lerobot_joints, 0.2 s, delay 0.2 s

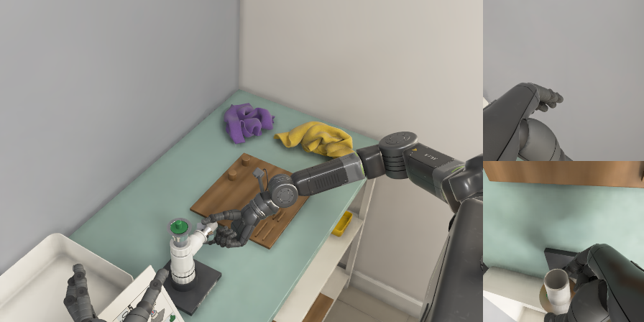R joints 56 47 -78 84 91 -21 156, 599 -155 106, 70 71 4, 0 5 -100, 36, tips 15 11 124, 15 80 125, 7 44 70, -10 41 63, -21 40 57. L joints 30 38 16 120 69 -54 87, 484 279 520, 42 -89 17, -90 -43 -1, 96, tips 15 12 123, 21 -106 124, 4 -106 125, -13 -107 122, -28 -104 102. Torso joints 364. Base. Camera 139 614 1142, 32 -68 -66, -90 -44 2
{"right_j1.pos": 55.9, "right_j2.pos": 47.0, "right_j3.pos": -78.2, "right_j4.pos": 83.8, "right_j5.pos": 90.8, "right_j6.pos": -20.8, "right_j7.pos": 155.8, "right_grip.pos": 38, "right_thumb_x.pos": 15.5, "right_thumb_y.pos": 10.7, "right_thumb_z.pos": 124.3, "right_index_x.pos": 14.9, "right_index_y.pos": 79.8, "right_index_z.pos": 125.2, "right_middle_x.pos": 6.5, "right_middle_y.pos": 43.8, "right_middle_z.pos": 70.3, "right_ring_x.pos": -9.8, "right_ring_y.pos": 41.0, "right_ring_z.pos": 62.7, "right_little_x.pos": -21.5, "right_little_y.pos": 40.1, "right_little_z.pos": 56.8, "left_j1.pos": 29.7, "left_j2.pos": 37.8, "left_j3.pos": 15.9, "left_j4.pos": 119.7, "left_j5.pos": 68.9, "left_j6.pos": -53.9, "left_j7.pos": 87.4, "left_grip.pos": 100, "left_thumb_x.pos": 15.0, "left_thumb_y.pos": 12.0, "left_thumb_z.pos": 123.1, "left_index_x.pos": 21.1, "left_index_y.pos": -105.6, "left_index_z.pos": 124.2, "left_middle_x.pos": 4.0, "left_middle_y.pos": -106.2, "left_middle_z.pos": 125.3, "left_ring_x.pos": -12.5, "left_ring_y.pos": -106.9, "left_ring_z.pos": 121.5, "left_little_x.pos": -28.1, "left_little_y.pos": -104.4, "left_little_z.pos": 102.2, "t1.pos": 364.3, "forward.pos": 0.0, "left.pos": 0.0, "turn_left.pos": 0.0}

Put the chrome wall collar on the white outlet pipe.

{"right_j1.pos": 55.9, "right_j2.pos": 47.0, "right_j3.pos": -78.2, "right_j4.pos": 83.8, "right_j5.pos": 90.8, "right_j6.pos": -20.8, "right_j7.pos": 155.8, "right_grip.pos": 41, "right_thumb_x.pos": 15.3, "right_thumb_y.pos": 8.5, "right_thumb_z.pos": 124.3, "right_index_x.pos": 14.8, "right_index_y.pos": 82.2, "right_index_z.pos": 125.3, "right_middle_x.pos": 6.5, "right_middle_y.pos": 43.8, "right_middle_z.pos": 70.2, "right_ring_x.pos": -9.9, "right_ring_y.pos": 41.2, "right_ring_z.pos": 62.6, "right_little_x.pos": -21.3, "right_little_y.pos": 40.1, "right_little_z.pos": 56.9, "left_j1.pos": 29.7, "left_j2.pos": 37.8, "left_j3.pos": 15.9, "left_j4.pos": 119.7, "left_j5.pos": 68.9, "left_j6.pos": -53.9, "left_j7.pos": 87.4, "left_grip.pos": 100, "left_thumb_x.pos": 15.0, "left_thumb_y.pos": 11.9, "left_thumb_z.pos": 123.1, "left_index_x.pos": 21.1, "left_index_y.pos": -105.6, "left_index_z.pos": 124.2, "left_middle_x.pos": 4.0, "left_middle_y.pos": -106.2, "left_middle_z.pos": 125.3, "left_ring_x.pos": -12.6, "left_ring_y.pos": -106.9, "left_ring_z.pos": 121.5, "left_little_x.pos": -28.2, "left_little_y.pos": -104.3, "left_little_z.pos": 102.2, "t1.pos": 364.3, "forward.pos": 0.0, "left.pos": -0.1, "turn_left.pos": 0.0}
